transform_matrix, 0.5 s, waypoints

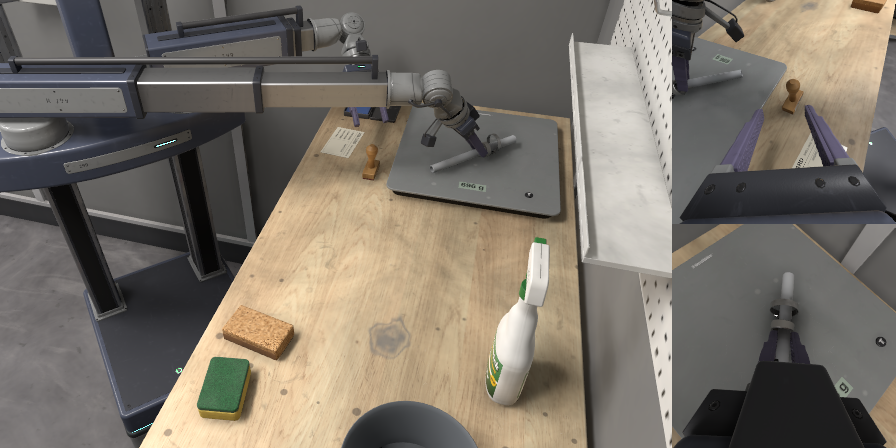R 481 727 57, 3 60 -80, 100 -5 0, 18. L 300 537 99, 76 -20 -62, -25 -97 0, 60. Camera 1301 -117 816, -66 36 -66, 49 87 -1
right matrix: 0.042 0.999 0.033 0.481 0.796 -0.054 0.602 0.727 0.603 0.001 -0.798 0.057; gripper: 0.018
left matrix: 0.600 -0.254 0.758 0.300 -0.156 -0.967 -0.201 0.537 0.784 0.003 -0.620 0.099; gripper: 0.060

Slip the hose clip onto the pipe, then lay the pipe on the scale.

right matrix: 0.042 0.998 0.035 0.481 0.797 -0.055 0.602 0.727 0.603 0.003 -0.798 0.056; gripper: 0.050
left matrix: 0.600 -0.254 0.759 0.300 -0.155 -0.967 -0.201 0.537 0.785 0.003 -0.619 0.098
